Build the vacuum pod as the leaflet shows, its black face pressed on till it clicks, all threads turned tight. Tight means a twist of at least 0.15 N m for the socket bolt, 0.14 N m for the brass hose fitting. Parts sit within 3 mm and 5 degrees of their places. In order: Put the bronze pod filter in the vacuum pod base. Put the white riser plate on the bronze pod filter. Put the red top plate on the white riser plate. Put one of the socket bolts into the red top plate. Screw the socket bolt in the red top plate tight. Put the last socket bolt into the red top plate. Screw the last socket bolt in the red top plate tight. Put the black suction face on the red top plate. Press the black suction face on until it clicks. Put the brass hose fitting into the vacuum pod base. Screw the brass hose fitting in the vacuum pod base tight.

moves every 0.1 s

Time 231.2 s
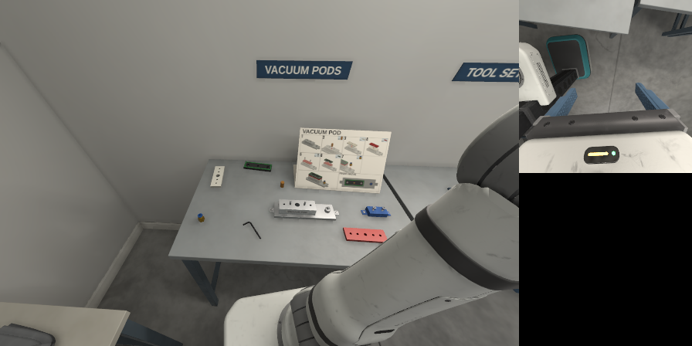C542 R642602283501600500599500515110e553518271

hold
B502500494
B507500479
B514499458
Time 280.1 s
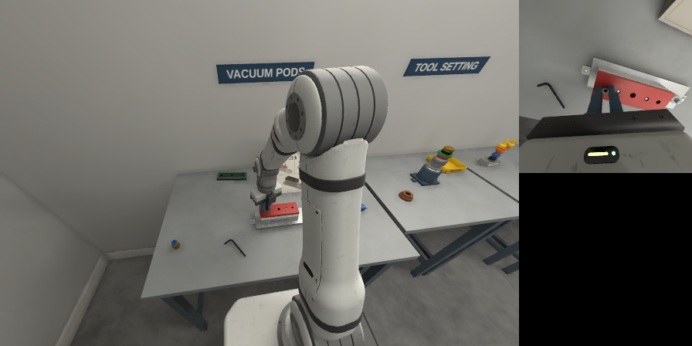C542 R506652365500600500591500541011e522523306

R500500502500557500500
R500500502500556499500
R501500502500556499500
R501500502501556499500
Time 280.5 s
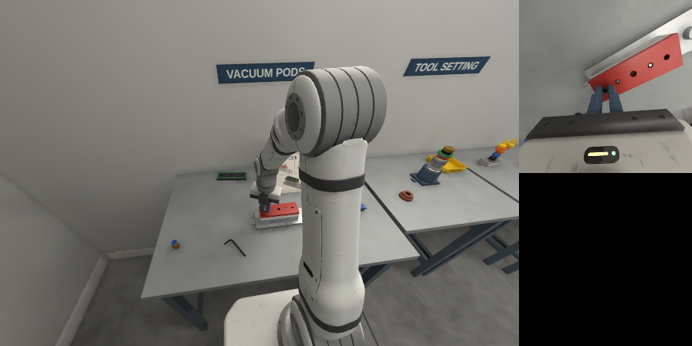C542 R505652365500600499593500463011e522523306

R501500502501556499500
R502500502500556499500
R502500502500557499500
R502500502500557499500
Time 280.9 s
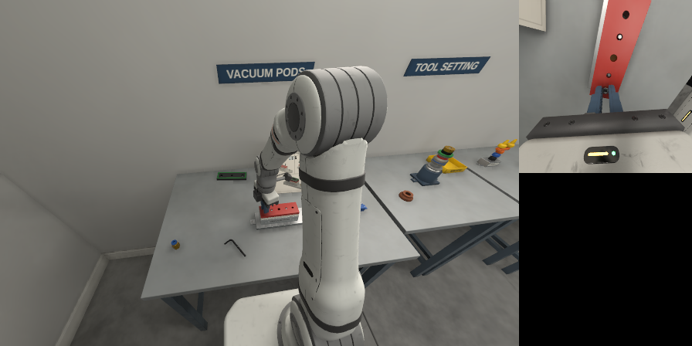C542 R505652365499600500537500407011e522523306

R502500502500556499500
R502500501500556499500
R502500501500556499500
R502500501500556499500
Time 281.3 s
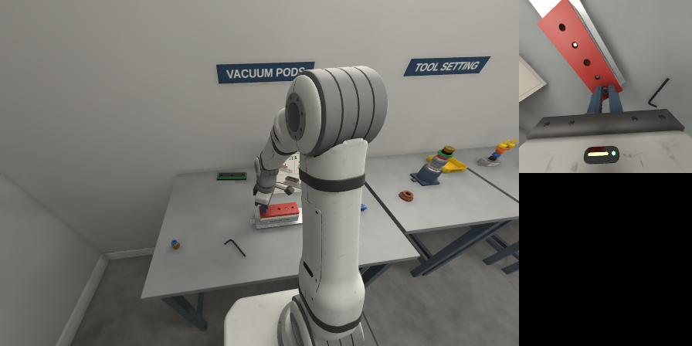C542 R505652365499600500459500409011e522523306

R502500501500556499500
R502500500500553499500
R502500500500534499500
hold
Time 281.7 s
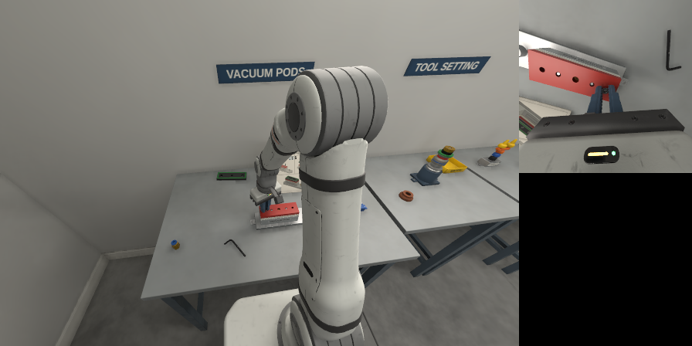C542 R505652366499600500415500447011e522523306

R502500500500502499500
hold
hold
R500500500500500500500
hold
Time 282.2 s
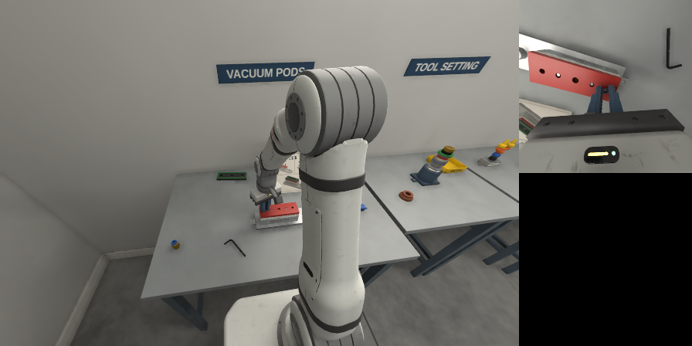C542 R505652366499600500414500449011e522523306

hold
hold
R501500500500499500510
R502500500500494499508
R502500500500476499500
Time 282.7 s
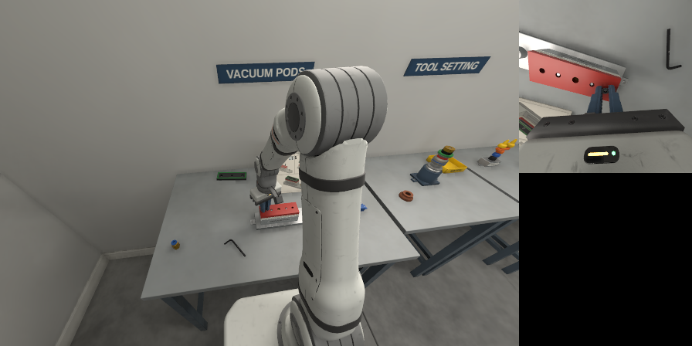C542 R505652366500600500416500446013e522523306

R501500500500457500500
R500499500500446500500
R500499500500444500500
R500500500500444500500
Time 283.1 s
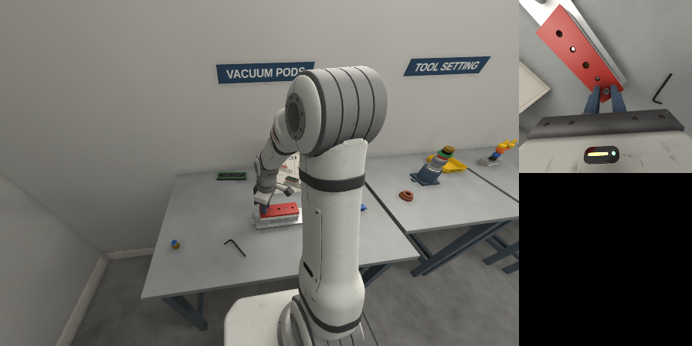C542 R506652366500600500469500405019e522523306

R500500499500444500500
R500500499500444500500
R500499500500444500500
R500500500499444500500
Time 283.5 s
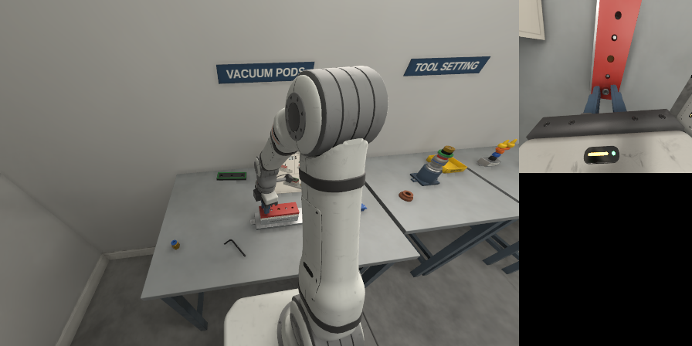C542 R506652366500600501547500412019e522523306

R500500500499444500500
R500500500500444501500
R500499500500444501500
R500499500500444500500
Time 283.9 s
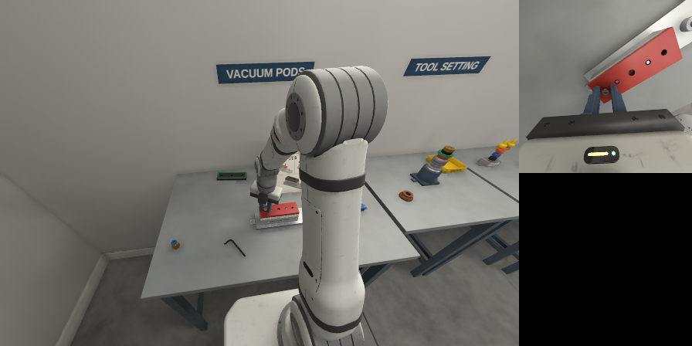C542 R506652366500600500596500472019e522523306

R500500500500444500500
R500500500500444500500
R500500500500444500500
R500500500500444500500
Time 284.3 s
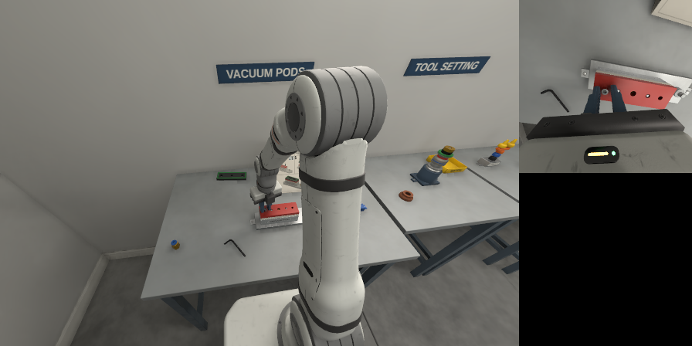C542 R506652366500600500587500550019e522523306

R500500500500444500500
R500499500500444501500
R500499500500444501500
R500500500500444500500
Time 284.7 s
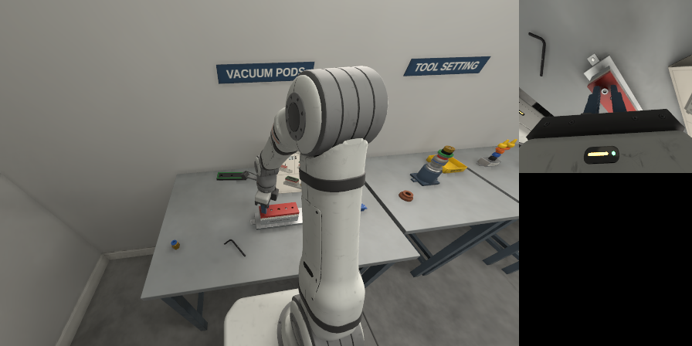C542 R506652366500600500525500597019e522523306

R500500500500444500500
R500500500500444500500
R501499500500444501500
R500500499501443501500
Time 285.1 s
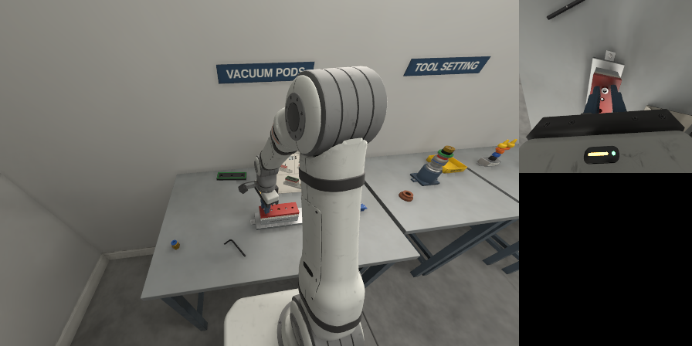C542 R506652366500600500456500590019e522523306

R500500500501447500481
R500500500500466500500
R500499500500489500500
R500500500500519500500
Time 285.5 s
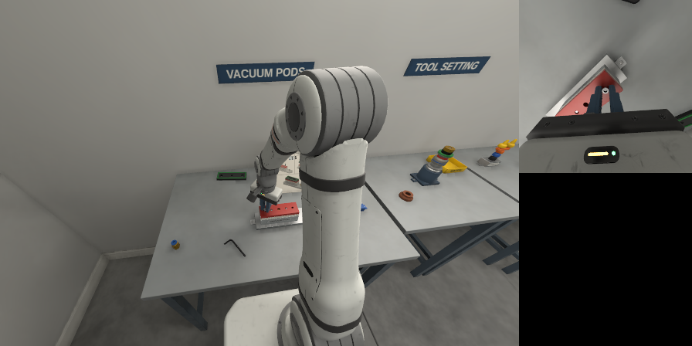C542 R506652366500600500413500549012e522523306

R500500500500543500500
R500500500500555500500
R500500500500556500500
R500500500500556500500
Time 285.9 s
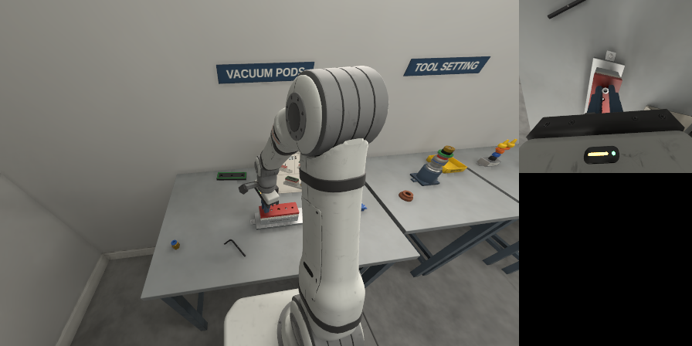C542 R506652365500600500464500593011e522523306

R500500501500556500500
R500500501500556499500
R500500501500557499500
R500500501500557500500
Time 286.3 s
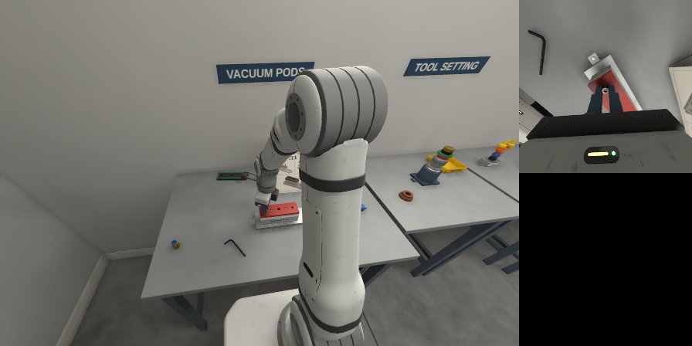C542 R506652365500600500543500590011e522523306

R500500502500556500500
R500500502500556500500
R500500502500556500500
R500500502501557500500
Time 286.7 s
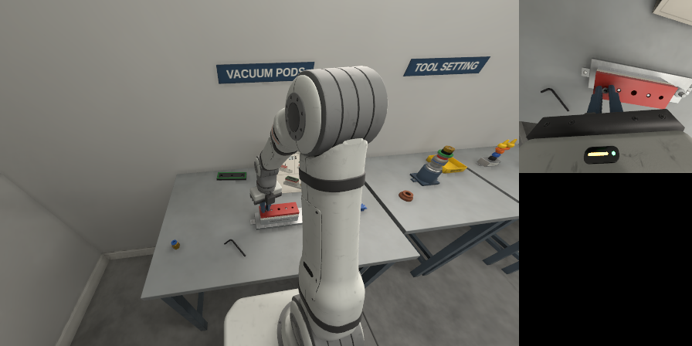C542 R506652365500600500595500532011e522523306

R501500502501557500500
R501500502500556500500
R501500502500556499500
R501500502500556499500
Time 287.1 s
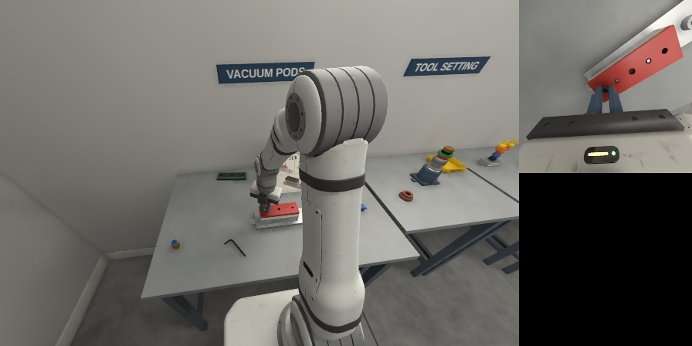C542 R505652365500600499589500454011e522523306

R502500502500556499500
R502500502500556499500
R502500502500557499500
R502500502500557499500
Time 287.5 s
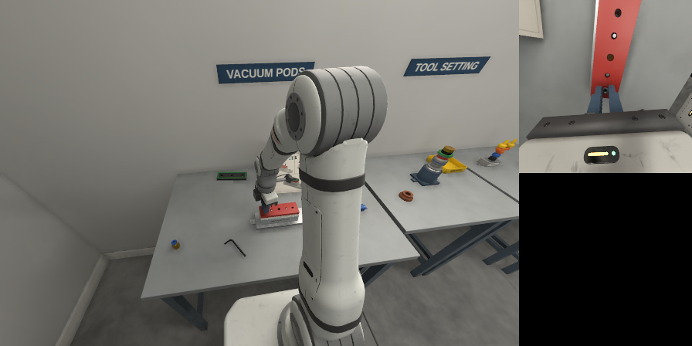C542 R505652365499600500528500404011e522523306

R502500501500556499500
R502500501500556499500
R502500501500556499500
R502500501500556499500
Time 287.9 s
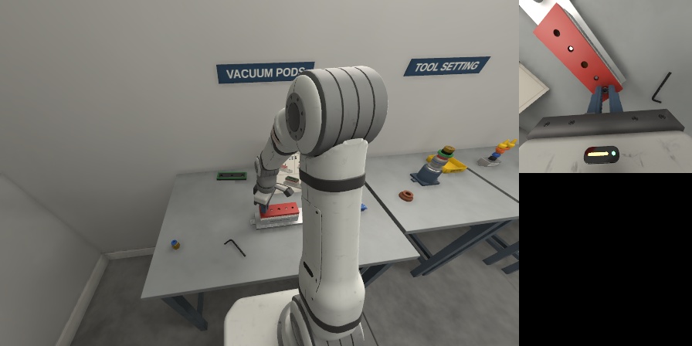C542 R505652366499600500450500413011e522523306

R502500500500553499500
R502500500500534499500
R502500500500513499500
hold
